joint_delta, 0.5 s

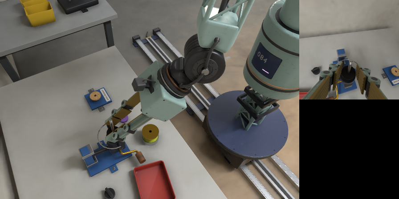R joints -14 41 124 -132 30 -17, 844 65 952, 62 -24 -75, -36 -93 0, 43. Torso joints 158. Camera 924 438 1582, -28 -53 -80, -88 47 0

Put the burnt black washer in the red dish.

R500493500509495490488
